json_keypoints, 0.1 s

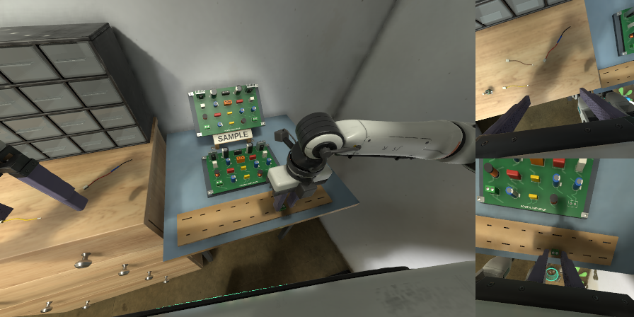R 329 -171 897, 0 0 -100, 13 -99 0, 31. L 330 350 1036, 0 0 -100, 0 -100 0, 128. Base. Head -8 49. Camera 147 -11 1330, 65 -9 -75, -14 -99 0
{"right": {"points": [329.2, -171.5, 1016.7, 326.0, -145.9, 896.7, 332.5, -196.9, 896.6]}, "left": {"points": [329.7, 350.0, 1156.4, 329.7, 276.2, 1036.3, 330.1, 424.2, 1036.5]}, "base": [0.0, 0.0, 0.000], "head": [-0.140, 0.854]}

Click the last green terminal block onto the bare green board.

{"right": {"points": [330.3, -172.4, 1012.7, 326.9, -147.0, 892.6, 333.4, -198.0, 892.7]}, "left": {"points": [329.8, 349.9, 1156.4, 329.8, 276.1, 1036.3, 330.2, 424.1, 1036.5]}}
